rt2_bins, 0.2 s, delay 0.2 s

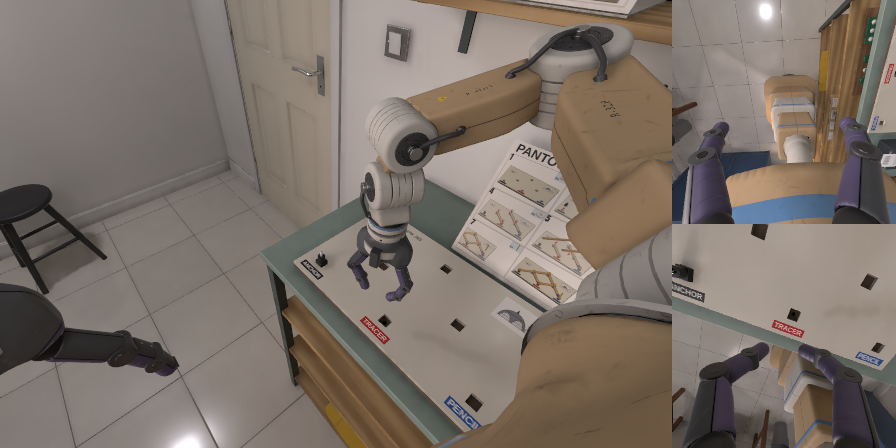R 316 -353 139, 0 0 -100, -94 -33 0, 34, tips 0 -26 146, 0 25 147. L 281 48 352, 0 0 -100, 0 -100 0, 126, tips 0 75 146, 0 -74 147. Base. Head -40 42. Camera 85 -56 635, 56 -48 -67, -64 -77 0

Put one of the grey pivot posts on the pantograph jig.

0 129 128 128 128 128 128 187 128 128 128 128 128 128 129 128 128 128 128 128 0 128 128 128 128 128 128 95 128 128 128 128
